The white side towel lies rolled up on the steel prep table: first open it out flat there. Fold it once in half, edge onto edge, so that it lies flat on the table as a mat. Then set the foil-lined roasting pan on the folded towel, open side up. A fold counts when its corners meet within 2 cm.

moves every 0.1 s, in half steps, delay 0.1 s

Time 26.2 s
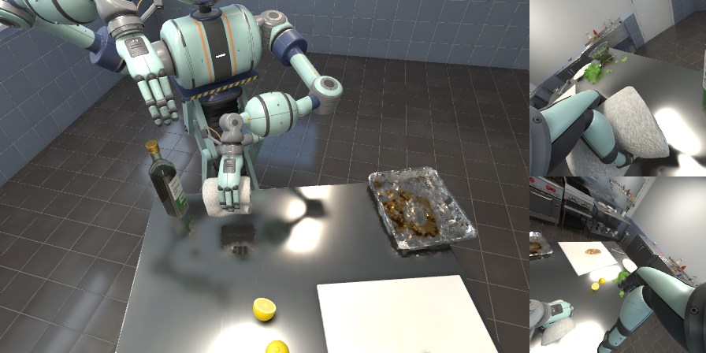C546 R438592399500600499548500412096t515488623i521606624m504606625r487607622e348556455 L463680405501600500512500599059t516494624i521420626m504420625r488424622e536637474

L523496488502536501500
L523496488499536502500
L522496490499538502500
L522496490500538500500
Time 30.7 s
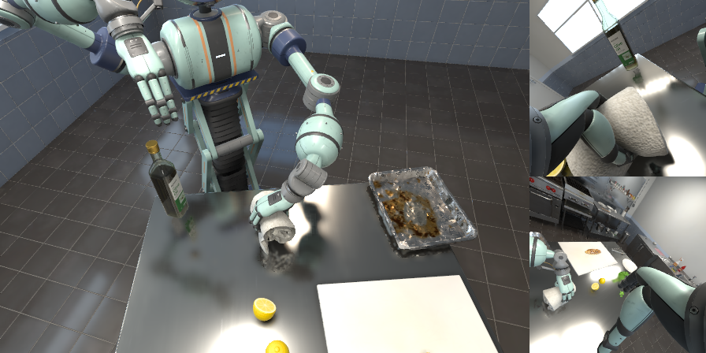C546 R438592399500600499548500412096t515488623i521606624m504606625r487607622e348556455 L493694391500600501599500511057t517492624i521420626m504420625r487425622e532636472

L545514516
L547512517
L547510517
L547508517
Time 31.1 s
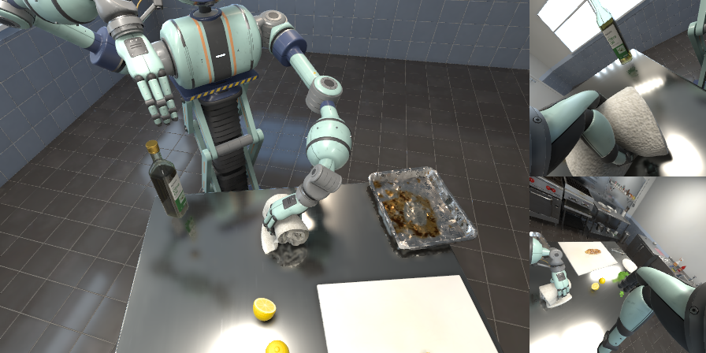C546 R438592399500600499548500412096t515488623i521606624m504606625r487607622e348556455 L504698393500600501599500512057t517492624i521420626m504420625r487425622e535638474

L545508518
L542506519
L525502518
L506498516500500500500
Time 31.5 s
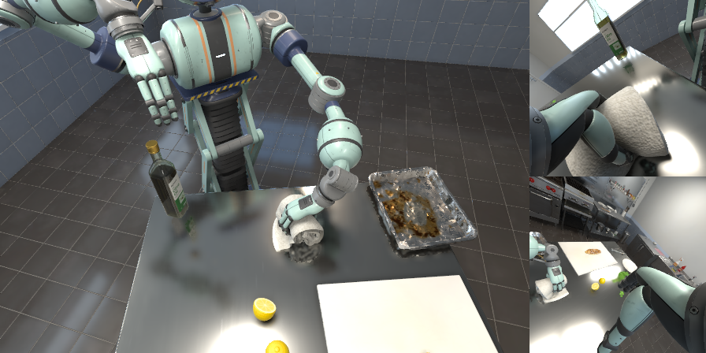C546 R438592399500600499548500412096t515488623i521606624m504606625r487607622e348556455 L513700394500600501599500511057t517492624i521420626m504420625r487425622e537638475

hold
hold
hold
hold
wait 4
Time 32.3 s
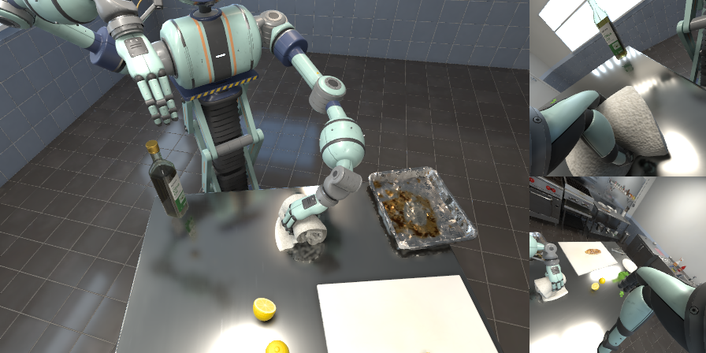C546 R438592399500600499548500412096t515488623i521606624m504606625r487607622e348556455 L514700394500600501599500512057t517492624i521420626m504420625r487425622e537639475

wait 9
Lt498497500i500501500m501500500r500501500
Lt498504500i500493500m500492501r500492501
Lt498517498i500479498m500478499r500478500
Lt498524495i501471495m500471497r500470498
Lt499522495i501474494m500476496r501476497
Lt500516494i500484495r500481495
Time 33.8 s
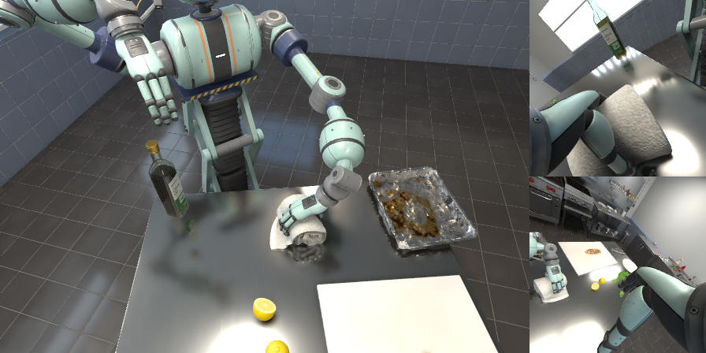C546 R438592399500600499548500412096t515488623i521606624m504606625r487607622e348556455 L514700394500600501599500511096t515515621i521392622m504392623r487396621e537639475

Lt500505498i500495498r500490497
Lt500499500i500501500r500495498
Lt500495501i500505502m500502500r500502501
Lt500488504i500509503m500505501r500506503
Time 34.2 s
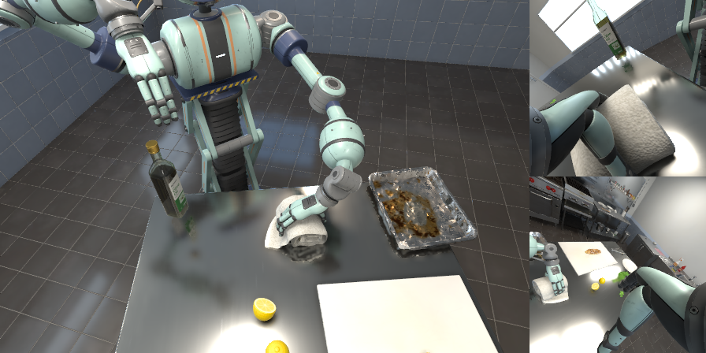C546 R438592399500600499548500412096t515488623i521606624m504606625r487607622e348556455 L514700394500600501599500511096t515519619i521388620m504388622r488387618e537639475

Lt500480505i500513505m500508502r500507503
Lt500485504i500509503m500505502
Lt500493501
Lt500499501i500503502m500504502r500504501
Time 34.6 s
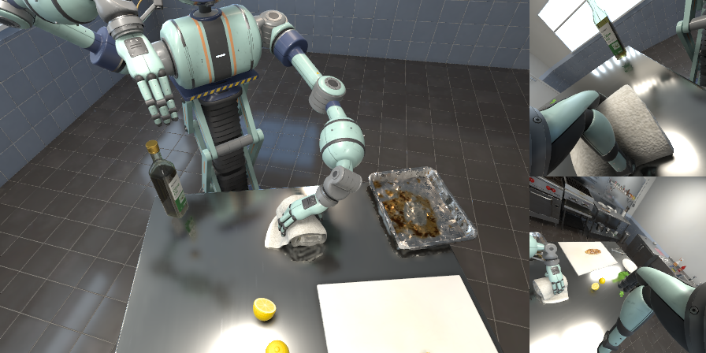C546 R438592399500600499548500412096t515488623i521606624m504606625r487607622e348556455 L514700394500600501599500511091t515503623i521399624m504395624r488394621e537638475

Lt500501502i500503502m500505502r500507500
Lt500502501i500502501m500504501r500507500
Lt500495501i500508500m500509500r500508500
Lt500496501i500506500m500507500r500508500
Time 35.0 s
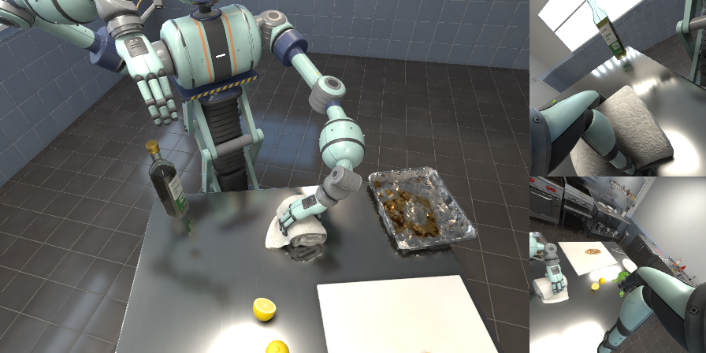C546 R438592399500600499548500412096t515488623i521606624m504606625r487607622e348556455 L514700394500600501599500511089t515505625i521402626m504400625r488402621e537638475

Lt500497501i500504500r500508500
Lr500506500
Lt500499500
Lt500500499
hold
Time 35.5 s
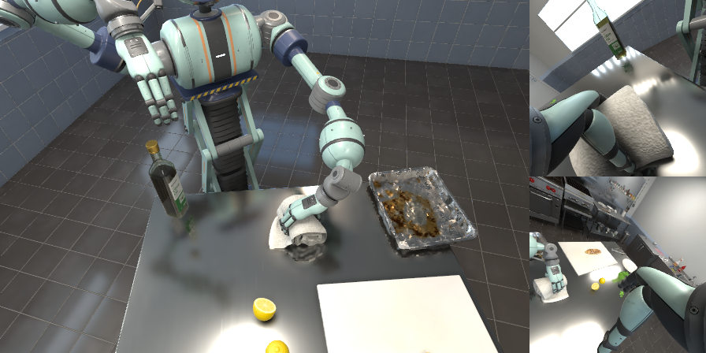C546 R438592399500600499548500412096t515488623i521606624m504606625r487607622e348556455 L514700394500600501599500511084t515504625i521405626m504405625r488409621e537638475

hold
Lr500502500
L497496512t500498501i500501500m500501500
hold
hold
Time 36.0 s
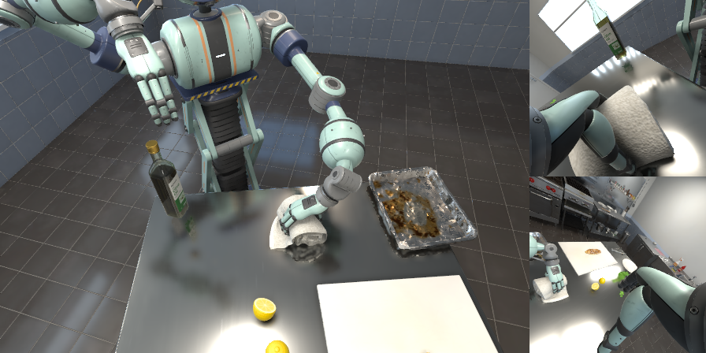C546 R438592399500600499548500412096t515488623i521606624m504606625r487607622e348556455 L514700394500600501599500511084t515505624i521405626m504406625r488410621e537638475

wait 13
L497494512t500500499i500499500m500499500r500499500
L497492512t500507498i500491498m500491498r500489499
L497490512t499515494i500482494m500481495r500480497
L497486512t498517493i500481492m500481494r500476494
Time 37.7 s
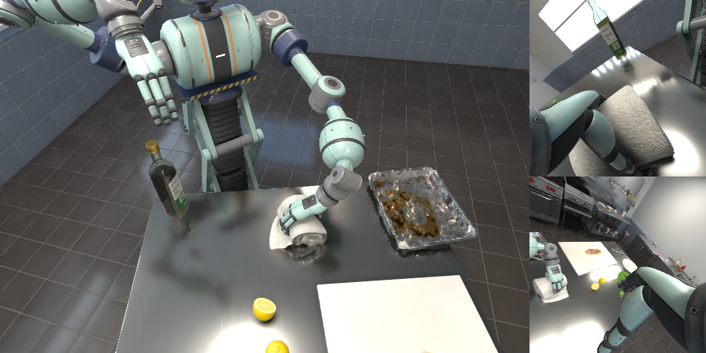C546 R438592399500600499548500412096t515488623i521606624m504606625r487607622e348556455 L514700394500600501599500511093t515508623i521400624m504401625r488404621e537638475

L495482511t499513494i500486494m500485495
L495472511t501506497i500494497r500491496
L497448512m500497499
L498424510t501500500
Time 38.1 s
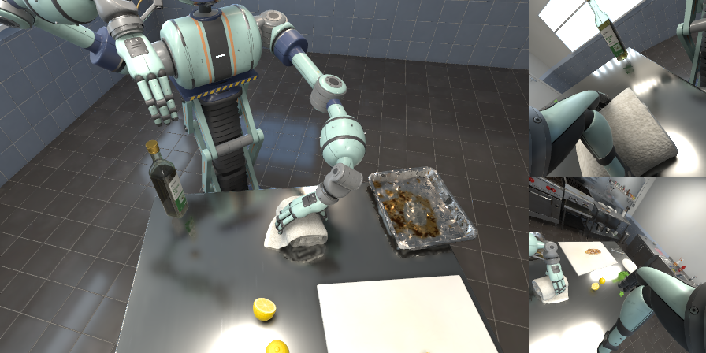C546 R438592399500600499548500412096t515488623i521606624m504606625r487607622e348556455 L514695394500600501599500511096t515523617i521383618m504383619r488383615e539636475

L495420511500498500500
L489430510500494500500
L481454513500482500500e508480501
L473474516500472500500
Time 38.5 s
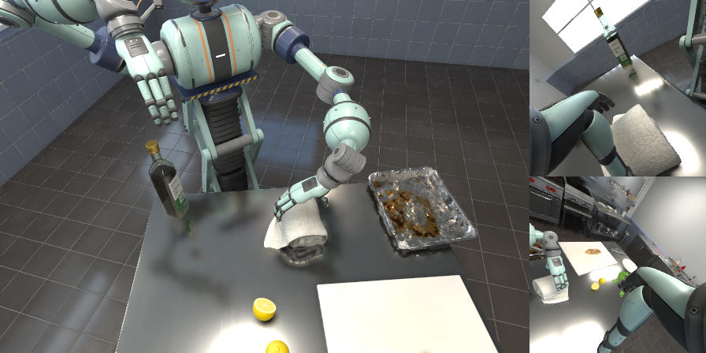C546 R438592399500600499548500412096t515488623i521606624m504606625r487607622e348556455 L514681394500600501599500513096t515523617i521383618m504383619r488382615e543631477

L472486518498468499500
L469488519498466499500
L468488518500466500500
L466488517500468500500
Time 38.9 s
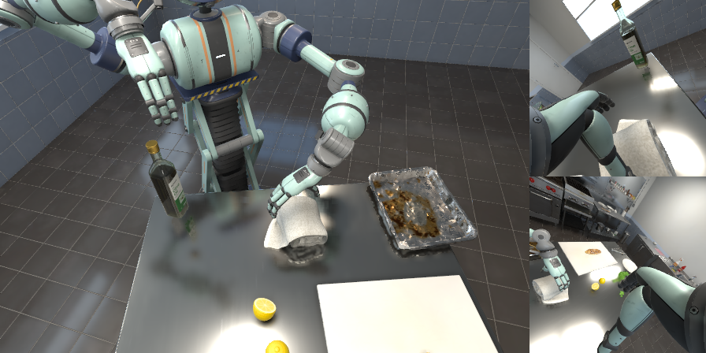C546 R438592399500600499548500412096t515488623i521606624m504606625r487607622e348556455 L508677397501600500593499536096t515523617i521383618m504383619r488382615e552629483

L466490517500468500500
L468490518500466500500e506488505
L467490520498466499500e505482502
L472488518498470499500
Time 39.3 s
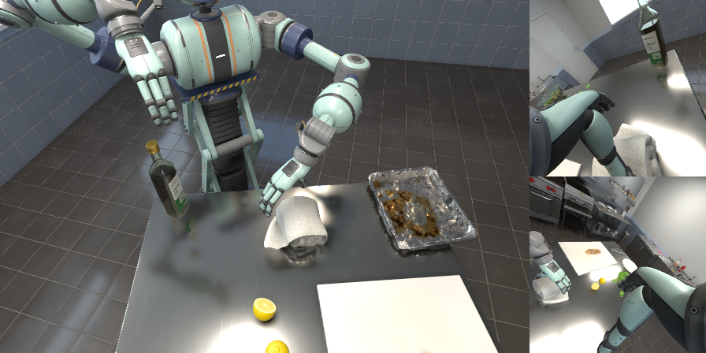C546 R438592399500600499548500412096t515488623i521606624m504606625r487607622e348556455 L500675401501600500579499561096t515523617i521383618m504383619r488382615e558624488

L481492513499482502500
hold
L498500504
hold
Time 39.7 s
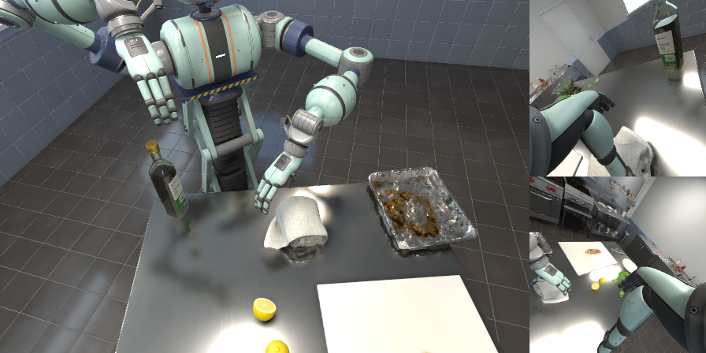C546 R438592399500600499548500412096t515488623i521606624m504606625r487607622e348556455 L496674402500600499572500569096t515523617i521383618m504383619r488382615e559623489

hold
hold
L498498505
L498498505
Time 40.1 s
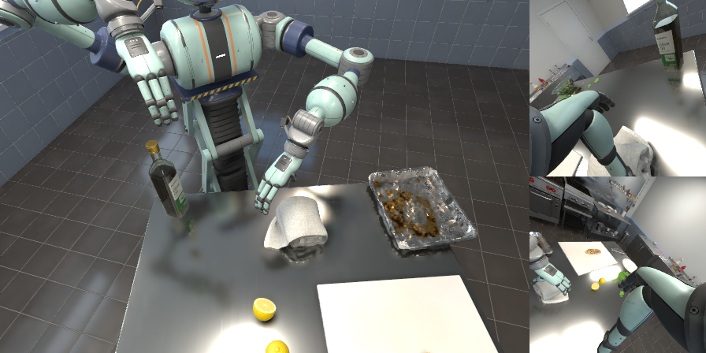C546 R438592399500600499548500412096t515488623i521606624m504606625r487607622e348556455 L497674402500600499572500569096t515523617i521383618m504383619r488382615e559623489

hold
hold
L495504498497514497500t500496502i500503502m500504502r500503502
L489508491493528492500t500493504i500506504m500507504r500506504
L486510487491534491500t500490506i500509506m500510506r500509506
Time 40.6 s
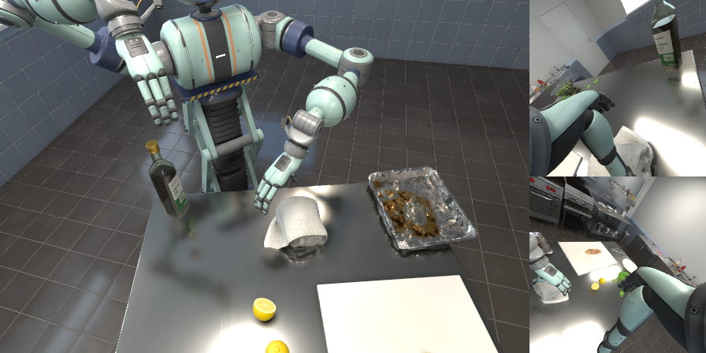C546 R438592399500600499548500412096t515488623i521606624m504606625r487607622e348556455 L496674402501600498575500566096t515523617i521384618m504383619r488383615e558624488

L487510485489534491500t500491505i500510506m500511505r500511505
L489510486489534491500t500492503i500511504m500511503r500511503
L488510488491534491500t500492502i500512502m500511501r500511501
L488510488491534491500t500491501i500509501m500511500r500510500
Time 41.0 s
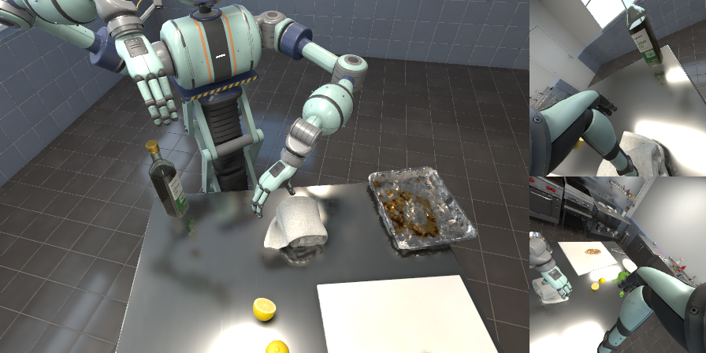C546 R438592399500600499548500412096t515488623i521606624m504606625r487607622e348556455 L494677397507599489591498542096t515511623i521398625m504398625r488397621e552628483

L490510489489534491500i500508500m500511500r500510500
L490510489491534491500t500495500i500508500m500511500r500511500
L488510488491534491500t500495500i500510500m500511500r500511500e455508468
L488510488489532491500t500492500i500511500m500511500r500511500
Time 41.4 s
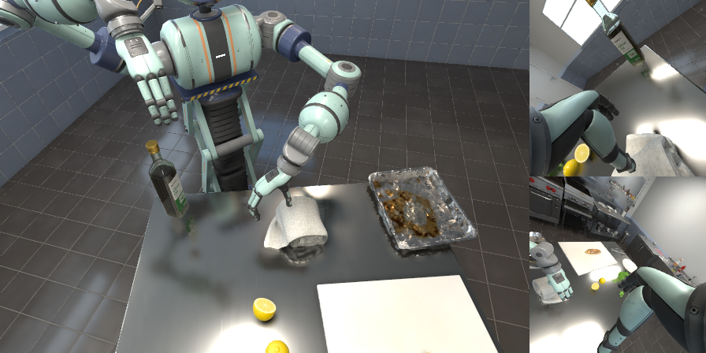C546 R438592399500600499548500412096t515488623i521606624m504606625r487607622e348556455 L492680394509598481598495520079t515502624i521408625m504410625r488408621e548630480

L491510487489532491500t500490500i500511500m500505500r500506500
L492512490491534491500t500489500i500505500m500505500r500505500
L494514489491532491500t500489500i500505500m500503500r500504500
L499524488494520493500t500491500i500505500m500505499
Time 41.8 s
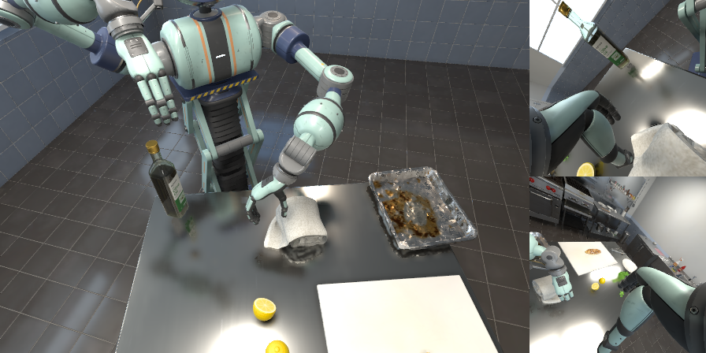C546 R438592399500600499548500412096t515488623i521606624m504606625r487607622e348556455 L490683390509595470599488492055t515490624i521420625m504420626r488419621e540631475

L504536491t500501500i500501500m500501500r500501500
L510542492t499500500i500501500r500501500
L511542490t500499500i500499500
L511544490
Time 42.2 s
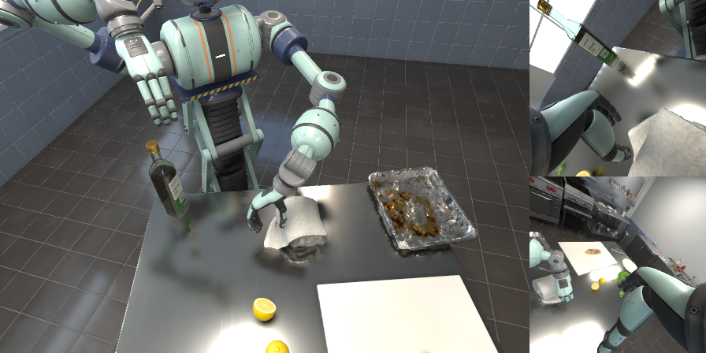C546 R438592399500600499548500412096t515488623i521606624m504606625r487607622e348556455 L492691386509594468598486486049t515487624i521423625m504422625r488421621e535635473

L510540493
L505522498
L500504504
hold
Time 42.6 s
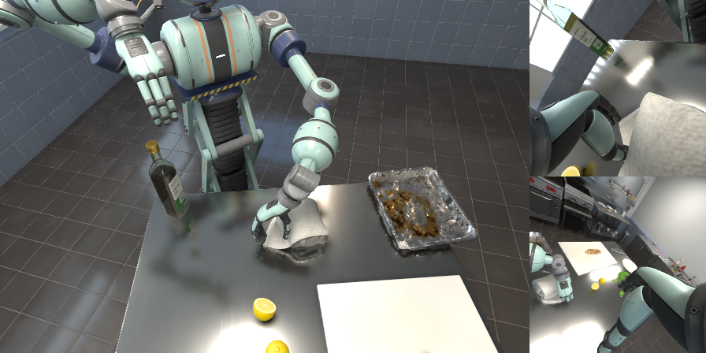C546 R438592399500600499548500412096t515488623i521606624m504606625r487607622e348556455 L493699384509594468598486486047t515484624i521423625m504422625r488422621e531638472

hold
hold
hold
L498496504
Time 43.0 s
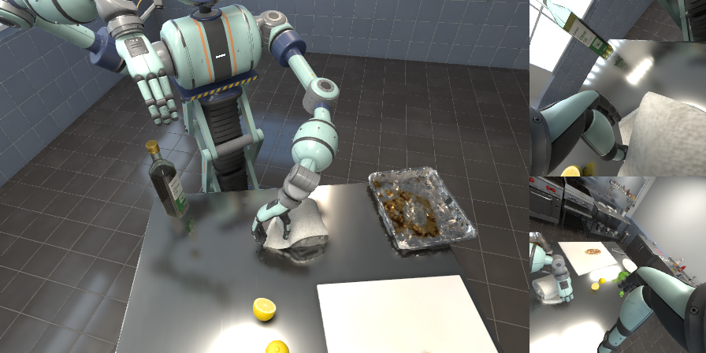C546 R438592399500600499548500412096t515488623i521606624m504606625r487607622e348556455 L494699384509594468598486486047t515484624i521423625m504422625r488422621e532638472

L499496502
hold
hold
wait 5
L500502504
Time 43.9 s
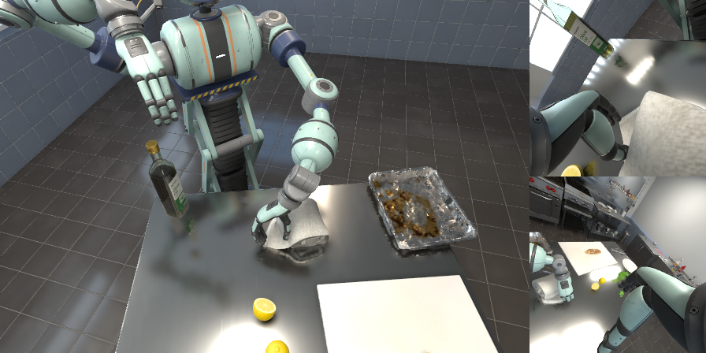C546 R438592399500600499548500412096t515488623i521606624m504606625r487607622e348556455 L494699383509594468598486487047t515484624i521423625m504422625r488422621e531638472

L502512496
L500514496
L497508503
L499504508
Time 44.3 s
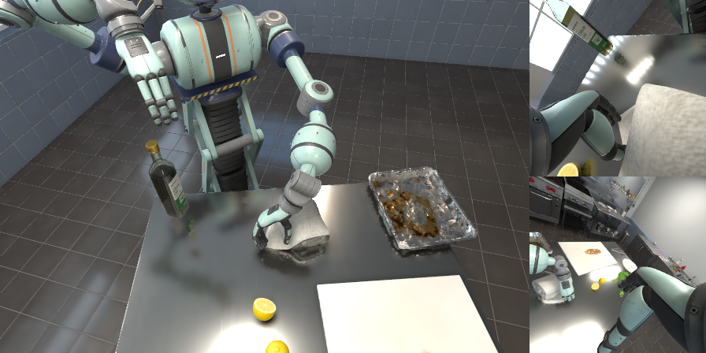C546 R438592399500600499548500412096t515488623i521606624m504606625r487607622e348556455 L494702381509594468598486486047t515484624i521423625m504422625r488422621e527639470

L500502509
L500500509t500499500
L499500508
L499500508
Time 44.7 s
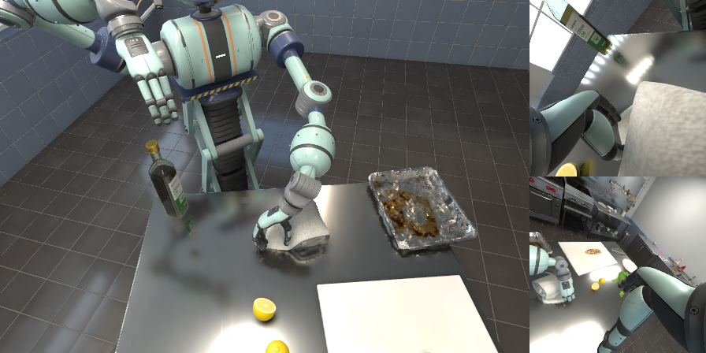C546 R438592399500600499548500412096t515488623i521606624m504606625r487607622e348556455 L494703381509594468598486487046t515484624i521423625m504422625r488422621e525639470

hold
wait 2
Lt500497500i500503500m500504500r500503500
L499500511t500495500i500505500m500505500r500505500
Lm500505500
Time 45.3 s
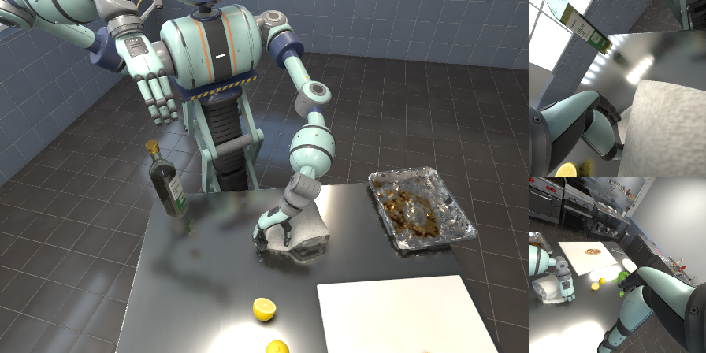C546 R438592399500600499548500412096t515488623i521606624m504606625r487607622e348556455 L494703380509594468598486487043t515482624i521424625m504424625r488423621e525640470

L499500511t500496500i500505500m500505500r500505500
Lt500496500i500505500m500505500r500505500
L500500509t500496500m500505500r500505500
Lt500496500i500504500m500505500r500505500
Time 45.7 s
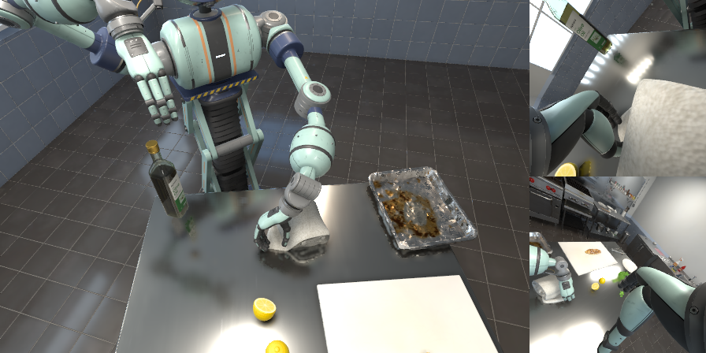C546 R438592399500600499548500412096t515488623i521606624m504606625r487607622e348556455 L494703380509594468598486487033t515478624i521430625m504430626r488429621e525640470

L498500510t500496500i501504500m500505500r500505500
Lt500495500i501504500m500505500r500505500
L499500511t500495500i500503501m500506500r500505500
Lt500495500i500503501m500506500r500505500
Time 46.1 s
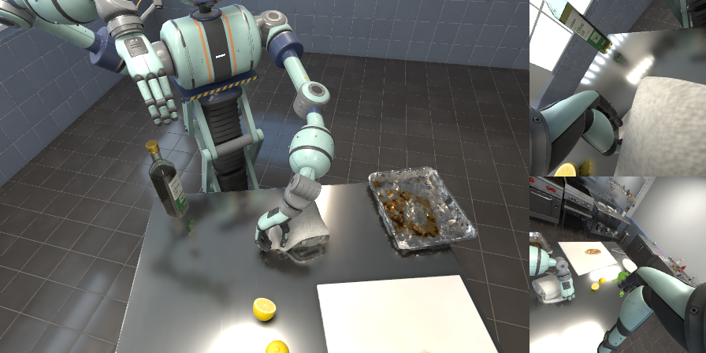C546 R438592399500600499548500412096t515488623i521606624m504606625r487607622e348556455 L494703380509594468598486486021t515472624i521436625m504437626r488436622e524640469

Lt500495500i500504501m500506500r500505500
L499502511t500495500i500505500m500506500r500505500
Lt500495500i500506500m500506500r500505500
Lt500494500i500506500m500506500r500505500
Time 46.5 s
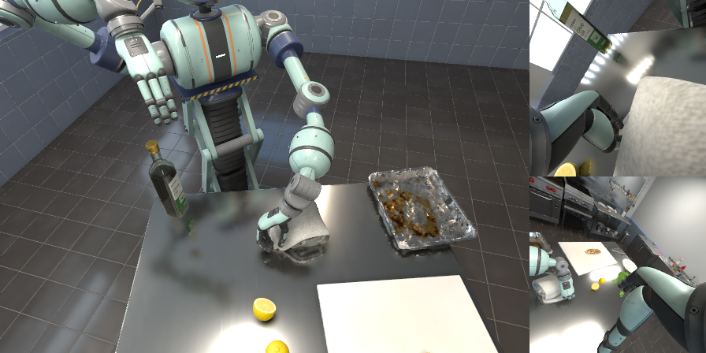C546 R438592399500600499548500412096t515488623i521606624m504606625r487607622e348556455 L494704380509594468598486486009t515467625i521442625m504444626r488442622e524640469

L501500512t500493500i500506500m500506500r500505500
Lt500492499m500506499r500505500
Lt501489497i500507498m500503498r500506500
L501502512t503477492i499514495m500507497r500506500
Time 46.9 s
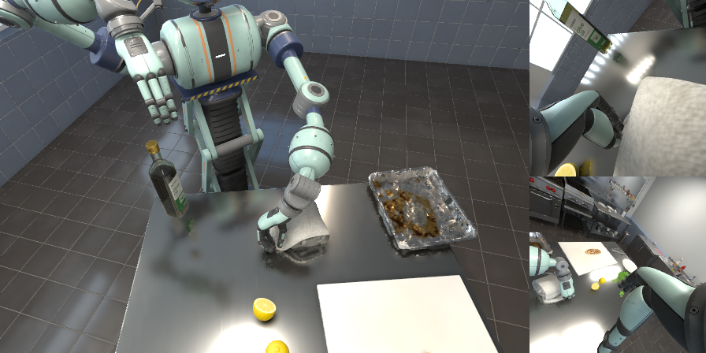C546 R438592399500600499548500412096t515488623i521606624m504606625r487607622e348556455 L494703380509594468598486486001t514464626i521446626m504451626r488448622e524640469

Lt505467485i498521491m501509496
Lt505465482i498523489m501509495
hold
Lm500506496
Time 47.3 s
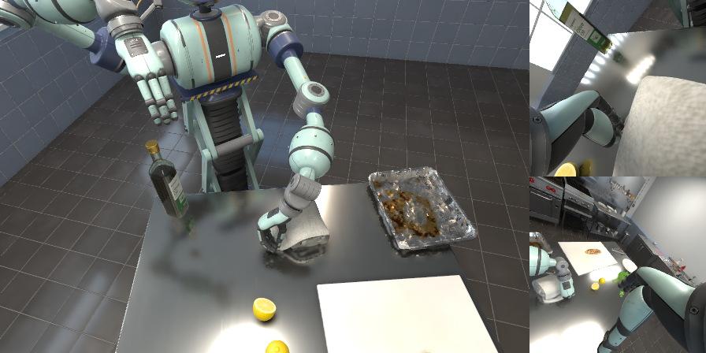C546 R438592399500600499548500412096t515488623i521606624m504606625r487607622e348556455 L494703380509594468598486487000t515460624i522447626m505456623r488453622e524640469

Lt505466483
hold
L500490513
L499470517i497524489m501506497
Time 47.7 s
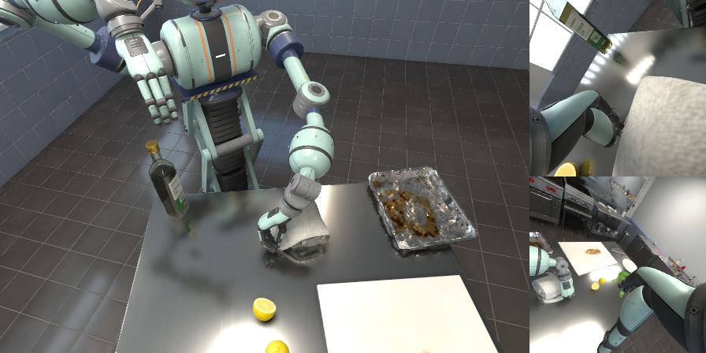C546 R438592399500600499548500412096t515488623i521606624m504606625r487607622e348556455 L494703380509594468598486487000t515460624i522447626m504456623r488453622e524640469

L500456520499500502500
L500450524498496504500t505466483
L502452529498488508500
L505458533500480515500
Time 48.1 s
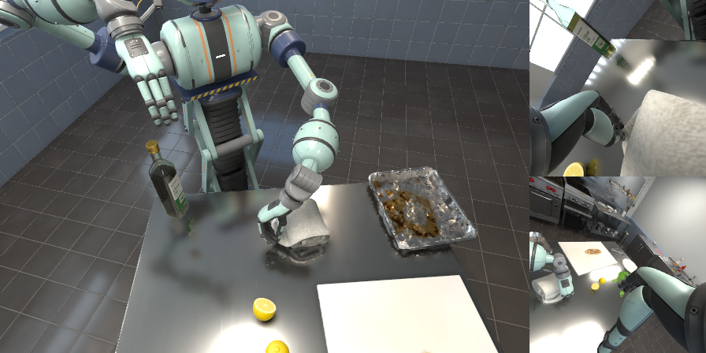C546 R438592399500600499548500412096t515488623i521606624m504606625r487607622e348556455 L494695383508594468599488489000t515460625i522447626m507456624r488453622e535638474

L506466536499474522500
L507470538498472523500e550512536
L507468538498474523500
L506466540499474522500
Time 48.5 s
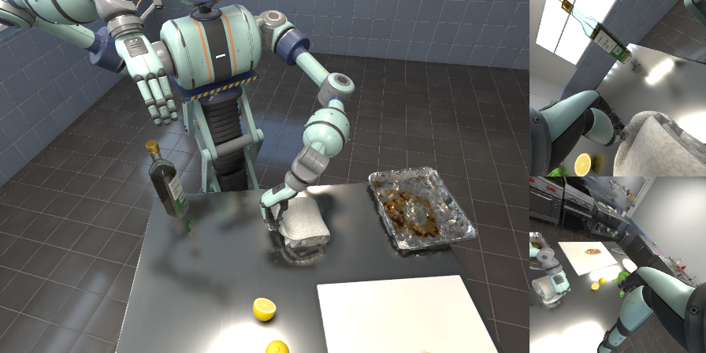C546 R438592399500600499548500412096t515488623i521606624m504606625r487607622e348556455 L496687391499595468600504508000t515459625i522447627m507456624r488453622e550639484

L503476532499478517500
L499488517
hold
hold
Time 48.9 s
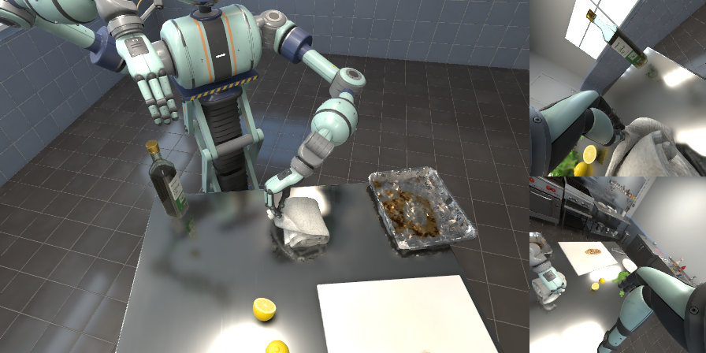C546 R438592399500600499548500412096t515488623i521606624m504606625r487607622e348556455 L496683395494594466597514520000t515459625i522447627m507456624r488453622e555641489

L499498502
hold
L500496504500500500500
hold
